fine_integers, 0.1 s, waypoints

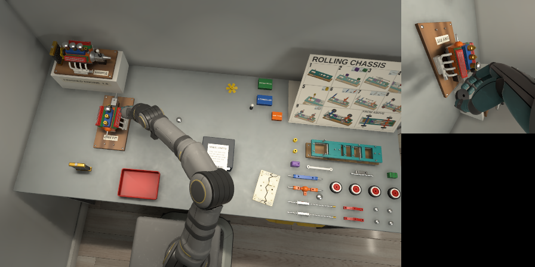R 545 250 126, 56 -2 -83, -8 99 -7, 20, tips 13 21 104, 18 53 105, 3 54 105. Base. Camera 145 -33 1153, 31 3 -95, 11 -99 0
54507,24986,12614,-1266,25447,-601,1974,1263,2112,10439,1802,5325,10536,334,5366,10498,0,0,0

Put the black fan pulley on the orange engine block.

51522,27451,12470,-1921,23358,-1393,519,1366,3050,10215,1733,4665,10346,364,5076,10426,20,-88,0
